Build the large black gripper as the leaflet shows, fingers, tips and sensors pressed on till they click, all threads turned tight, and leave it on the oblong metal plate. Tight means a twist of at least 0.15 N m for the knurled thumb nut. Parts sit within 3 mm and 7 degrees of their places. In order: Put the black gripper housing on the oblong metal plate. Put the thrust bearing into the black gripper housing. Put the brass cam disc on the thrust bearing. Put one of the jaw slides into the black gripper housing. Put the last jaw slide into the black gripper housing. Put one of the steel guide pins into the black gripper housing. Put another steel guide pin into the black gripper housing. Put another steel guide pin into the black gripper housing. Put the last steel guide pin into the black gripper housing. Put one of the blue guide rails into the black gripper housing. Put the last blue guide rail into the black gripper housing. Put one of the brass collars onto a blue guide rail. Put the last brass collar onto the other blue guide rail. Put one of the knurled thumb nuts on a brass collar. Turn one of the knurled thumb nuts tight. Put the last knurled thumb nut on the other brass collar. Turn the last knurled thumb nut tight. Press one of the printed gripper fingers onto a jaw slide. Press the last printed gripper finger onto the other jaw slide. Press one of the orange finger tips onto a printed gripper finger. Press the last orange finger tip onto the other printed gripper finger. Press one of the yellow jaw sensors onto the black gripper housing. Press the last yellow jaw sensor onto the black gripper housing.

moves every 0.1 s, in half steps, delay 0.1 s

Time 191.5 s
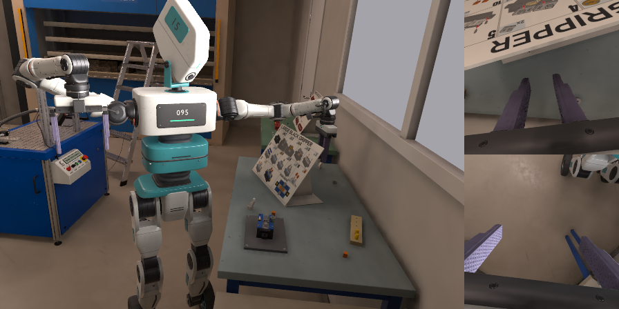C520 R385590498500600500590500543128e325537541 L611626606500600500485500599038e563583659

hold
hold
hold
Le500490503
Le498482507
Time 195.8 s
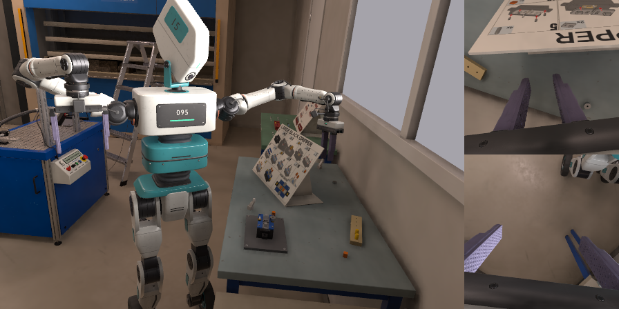C520 R385590498500600500590500543128e325537541 L614620592502599488460512591038e563557656

L505474452484472502500
L507472451484470505500
L504470448482470507500
L504468448481468508500
L503462446478464510500
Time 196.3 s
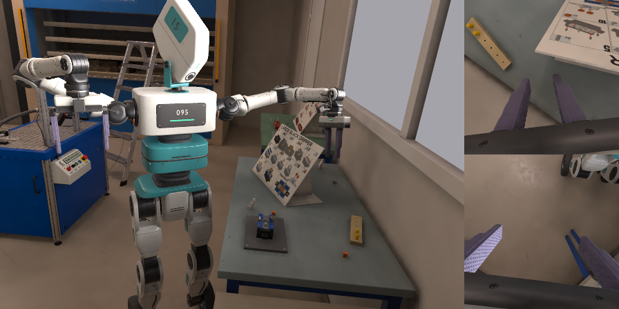C520 R385590498500600500590500543128e325537541 L615611577504596472434523571038e566562653

L503460446477462513500
L503458446477462516500e510516484
L502456448475462520500
L501452450475460523500
L501450453473458527500
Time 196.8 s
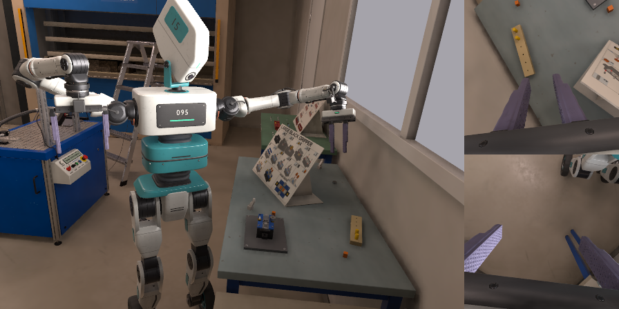C520 R385590498500600500590500543128e325537541 L616601564502589454411523540038e569567648

L502450455474458531500
L500446459472458535500
L501448463473456540500e507518487
L503444469472456542500e508528481
Re500502500 L503444472472458548500e508534478
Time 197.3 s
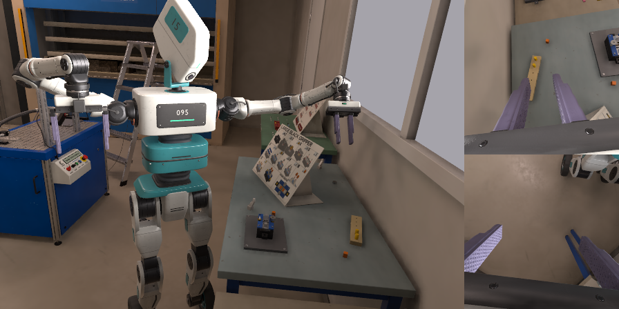C520 R385590498500600500590500543128e325537541 L616586553498575433400495497038e571575643

Re498500497 L505446478471460554500e505534481
L507448487471460559500e503534482
L511450494470462562500e502540480
L512452498471464567500e502538480
L514456504472468571500e499538480
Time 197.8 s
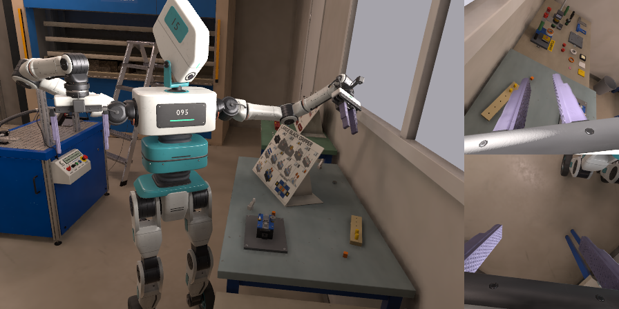C520 R385590498500600500590500543128e325537541 L618571549492550414425440472038e572585637

L516460510472472576500e498542476
L520466512468474582500e496552470
L521476504460480581500e492570461
L521490491454488567500e484582448
L520504484455492549500e475586443
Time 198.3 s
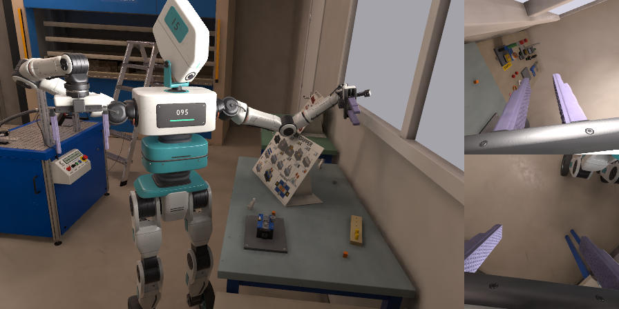C520 R385590498500600500590500543128e325537541 L623562551489507401499400493038e570601628

L520512484455490536500e467586439
R512498498 L510510500504500499500e502494503
hold
L511512501513504494500
hold
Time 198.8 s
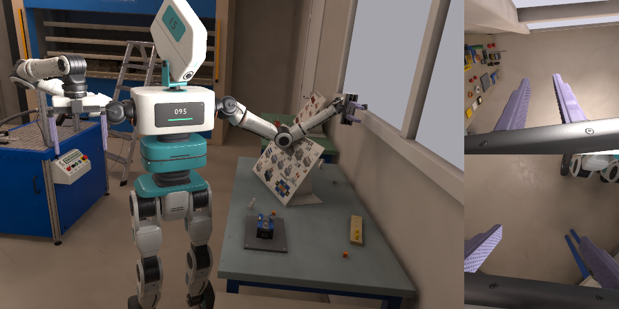C520 R384591498501600500590499543128e325537541 L623559551492495400506400505038e569605624

hold
R498498501 L497498502
hold
hold
L501500502
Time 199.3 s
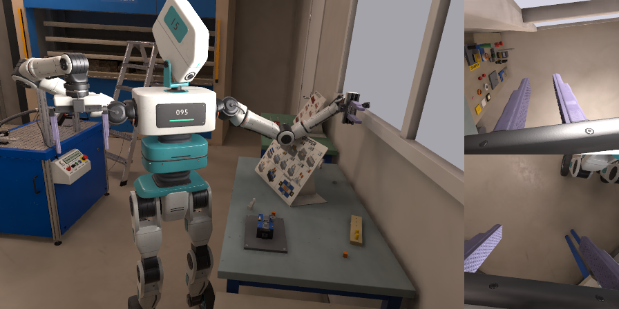C520 R385590498500600500590500543128e325537541 L624560551491500400504400500038e569604625

L498496501499500498500
L500494500
L499490498500500497500
L498486497
L496484495499500496500
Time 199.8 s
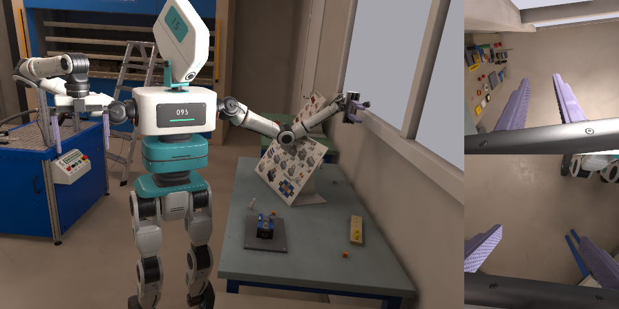C520 R385590498500600500590500543128e325537541 L624559551491500400502400500038e570602625

L490482487501502494500
R498500501 L484476477501506494500
L477472467499508493500
L473472460499510493500
R502500499 L466472451499512493500
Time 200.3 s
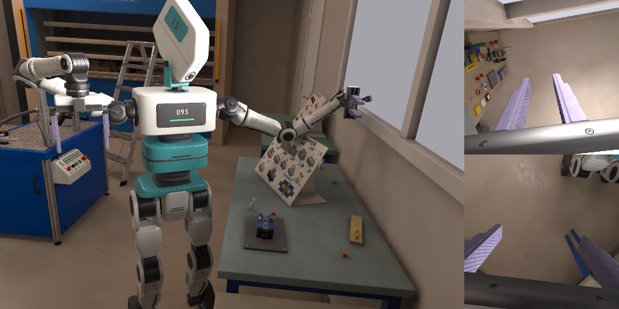C520 R385590498500600500590500543128e325537541 L620552545486500401497400500038e572598623

L462474449499512496500
L475484466500508497500
L491494489499502498500
hold
hold
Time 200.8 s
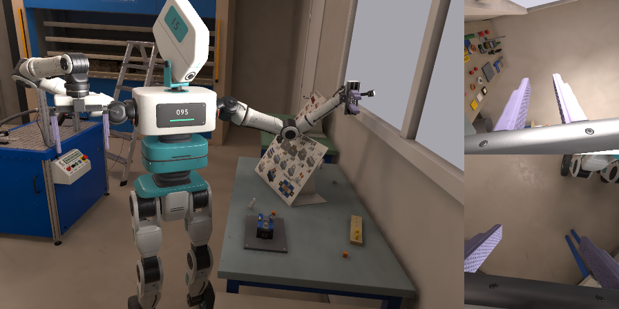C520 R385590498500600500590500543128e325537541 L613548536479501402493400501038e573596620

L499500498
hold
R498500501 L486496483500506500500
L461488452500514497500
L440484425499518496500
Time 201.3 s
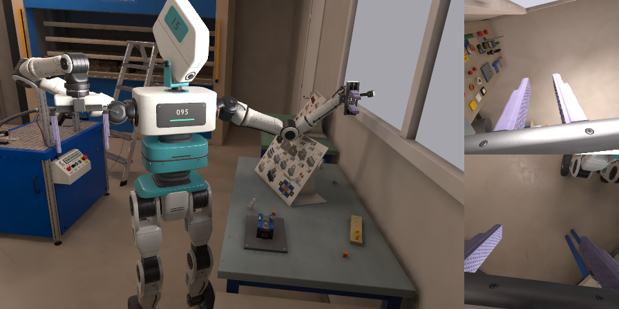C520 R385589498500600500590500543128e325537541 L611547534476501403493400501038e573595616

L428484417499522496500e497494436
L422486419499524496500
R502502499 L420488423499522498500
L417494425499522498500
L413496429499522498500
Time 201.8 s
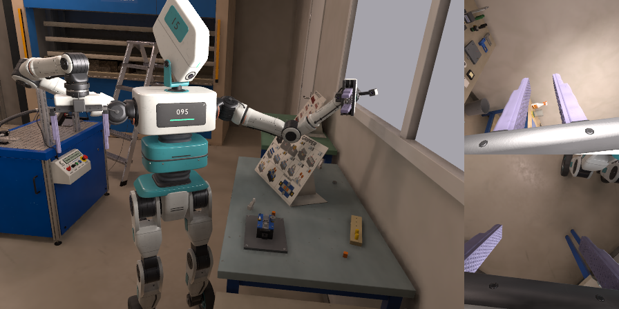C520 R385590498500600500590500543128e325537541 L590543512457501410490401503038e572593600

R498500501 L409498432500524500500
L408500436498524501500e480502437
R500500500 L407502441498522501500e477506439
L408500446500522500500
L415500455500520500500
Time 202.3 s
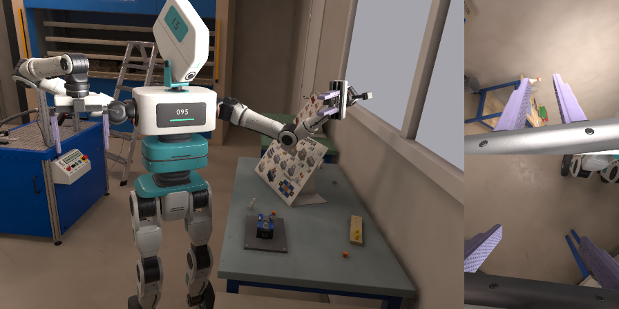C520 R385590498500600500590500543128e325537541 L565543494438501422491401506038e566593584

L420500464500518500500
L429500469500516500500
L439500475500514500500
L449500482500510500500
L459500487500508500500
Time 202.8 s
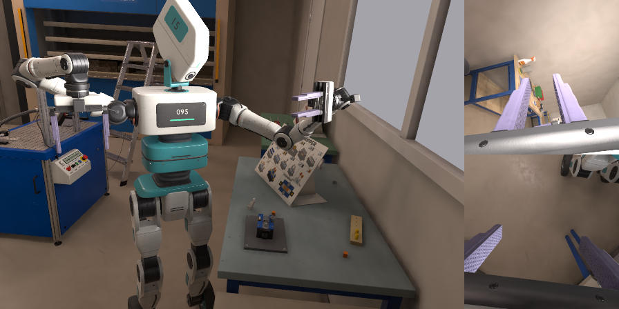C520 R385590498500600500590500543128e325537541 L545543485426501433492401507038e561593575

L470500491500506500500
L481500492500504500500
L492500496
L497500500500502500500
hold
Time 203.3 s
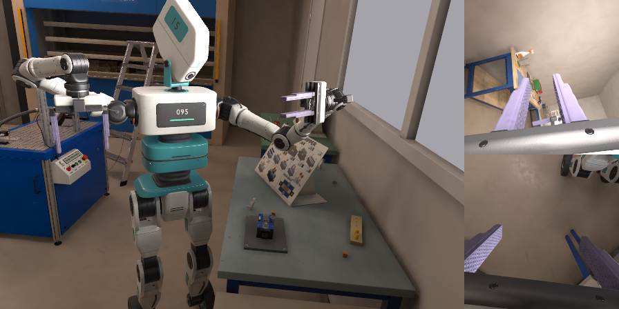C520 R385590498500600500590500543128e325537541 L539543483424501436492401507038e560593573

hold
hold
hold
hold
L503500500
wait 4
L494500499499500498500
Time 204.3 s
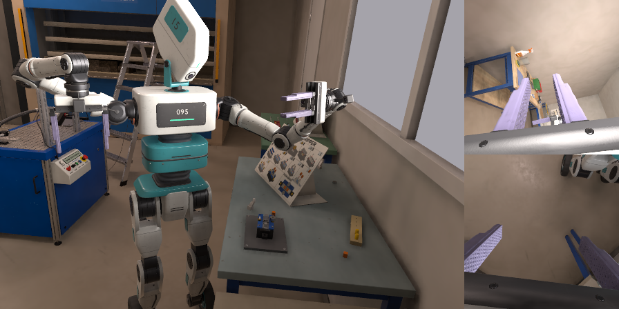C520 R385590498500600500590500543128e325537541 L539543483423501436492401507038e560592573

L486500498498502494500
L476502499498504488500
L468500498500506484500
L459502497499508480500e503474495
L453506496498510476500e506468498
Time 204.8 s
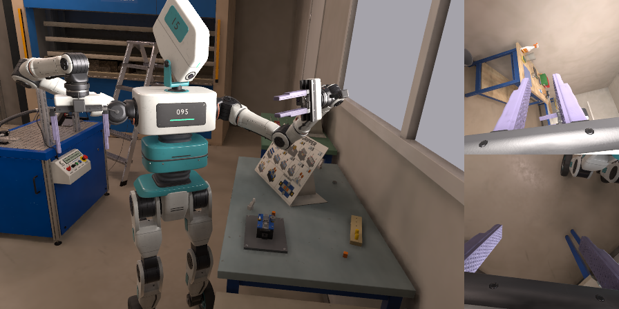C520 R385590498500600500590500543128e325537541 L532543482421510439481402509038e560589571

L450510499498510471500e506466498
L447514501498510468500e505464496
L446520502498512466500e504462499
L446526502498514463500e503456498
L450532504499516460500e503452500
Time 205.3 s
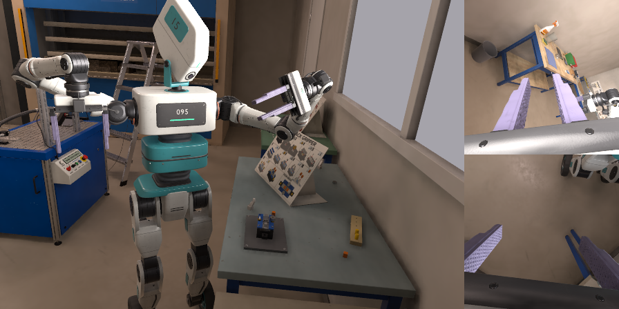C520 R385590498500600500590500543128e325537541 L517548483422534448453413515038e561578570

L457538507500516459500e501448502
L466544509499516457500e502450506
L477550513501514456500e502448506
L487554516503514456500e502448512
L499556518506514457500e500442513
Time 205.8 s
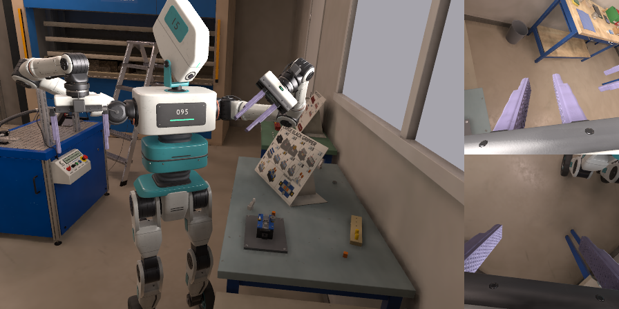C520 R385590498500600500590500543128e325537541 L509561485435564459425439524038e561564572

L512558518508514458500e497444512
L526556523509514460500e497446515
L537556527510512458500e497448522
L548552531510508461500e499448524
L557548533514508466500e497452528
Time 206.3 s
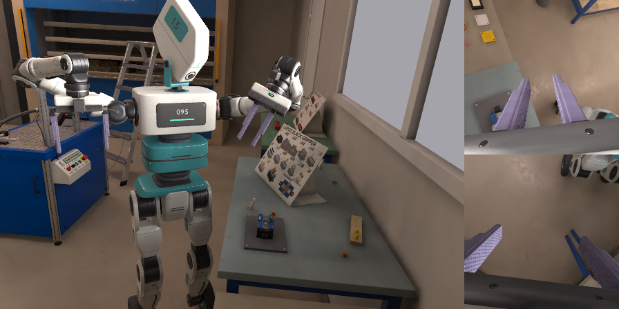C520 R385590498500600500590500543128e325537541 L516577492461587471410469530038e561549577

L566542537515506468500e494454525
L567536539515504470500e494458525
L566530542514504473500e494460525
L568526543515504478500e494464525
L565522543515502480500e494468525
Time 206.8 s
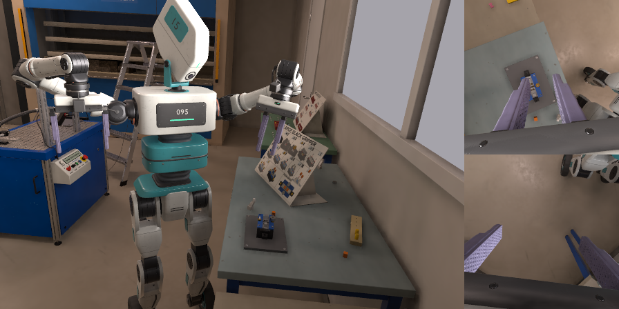C520 R385590498500600500590500543128e325537541 L537587504486598487406490532038e560538584

L562516543512500483500e494472525
L556512542512498486500e494474525
L551510541511498488500e495478522
L544508536510500490500e497482518
L537506530509500493500e496486514
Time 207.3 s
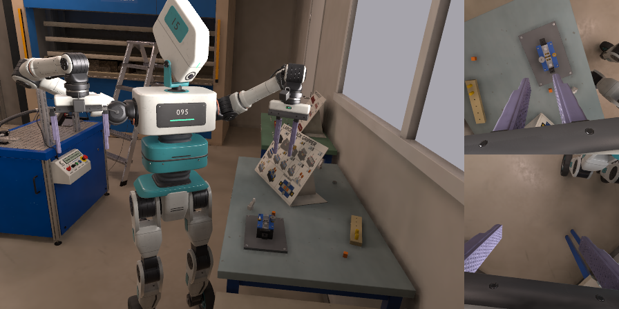C520 R385590498500600500590500543128e325537541 L550590514497600496405498530038e559532591

L529502523508498494500e496488511
L521502519e497490510
L513502513503500498500
L505502506
L501500502
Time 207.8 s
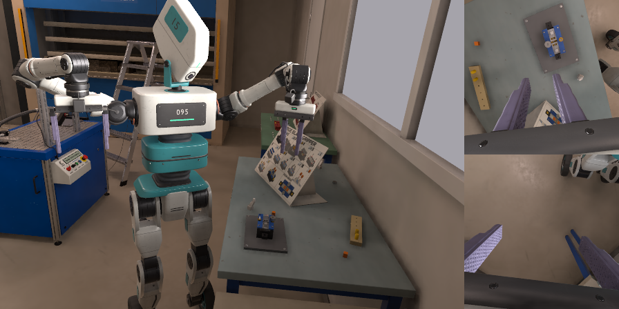C520 R385590498500600500590500543128e325537541 L555590519500600500405500530038e559530593

hold
hold
B504500501
B517500501
B533500500
B542500499
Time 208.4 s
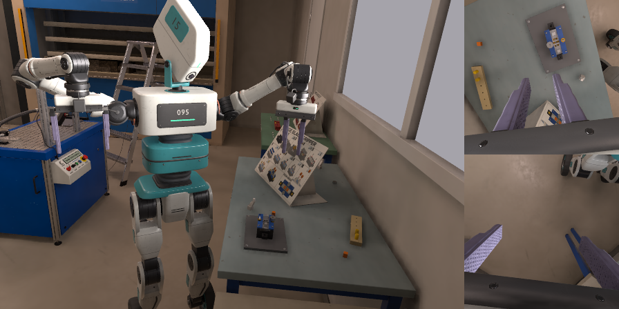C520 R388589492500600499590500543128e328537534 L558590513500600499404500530038e562530587

B541500500
B531500500
B515500500
B503500505
B500500516
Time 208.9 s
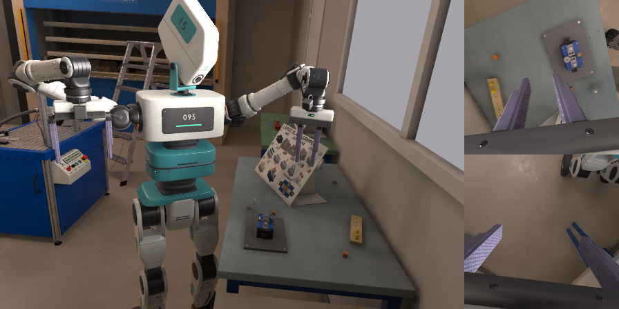C520 R395590479500600500590500543128e334537521 L564590500500600500404500529038e567530575

B503500529
B507501541
R505500496 L504502499 B510501551
B512500559
L501500502500498500500 B513500566
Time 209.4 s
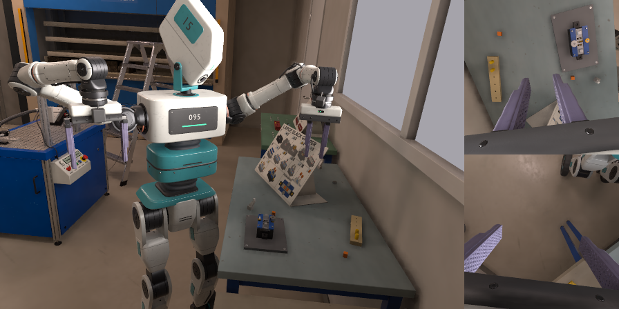C520 R415589468500600500582500557128e348537500 L579590518500600500401500513038e569530592

L500500500 B513501572
B513501575
B514501576
B514501574
L500500500 B513501571
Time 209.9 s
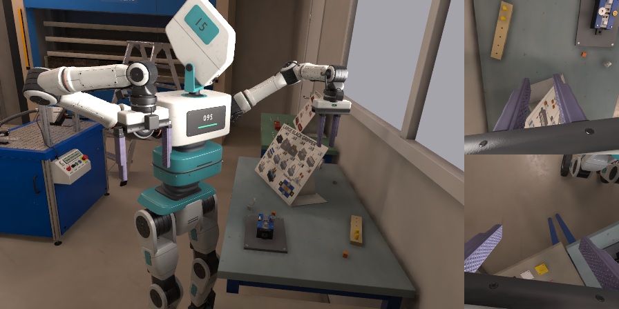C520 R453590458500600500562500578128e380536469 L596590551500600500401500484038e566530620

B511501566
B510501559
B509500550
L500500498 B507500540
B505500528
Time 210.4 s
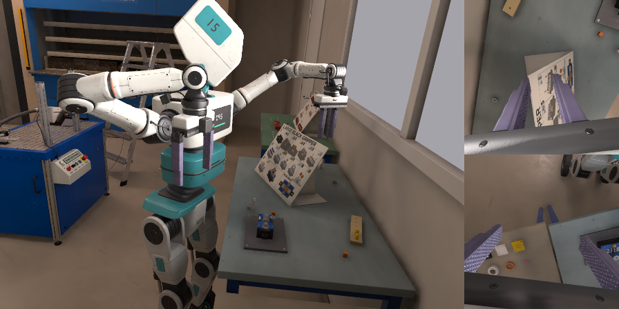C520 R482590457500600500545500590128e408536453 L602590579500600500407500463038e558530640

R498500500 L498500498 B503500516
R496500500 L498500496500502500500
hold
hold
hold
